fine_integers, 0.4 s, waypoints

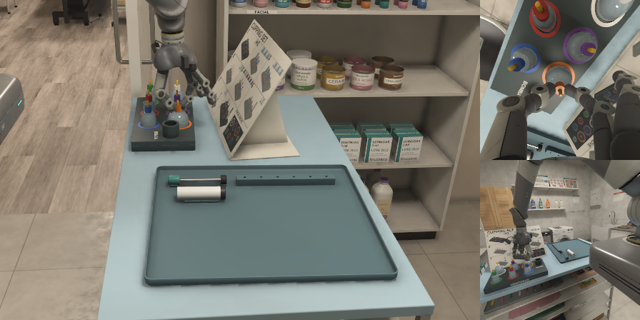R 501 392 94, 4 3 -100, 85 53 5, 12, tips 0 -19 175, 30 98 176, 0 16 177, -30 95 177. Base. Camera 546 -1117 703, 8 88 -46, 100 -7 3
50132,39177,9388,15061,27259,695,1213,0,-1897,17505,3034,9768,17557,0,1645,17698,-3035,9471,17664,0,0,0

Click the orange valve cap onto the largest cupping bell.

50149,39219,8437,15059,27258,691,0,0,90,16614,3034,9425,17626,0,-1355,16298,-3034,9463,17671,13,9,-3
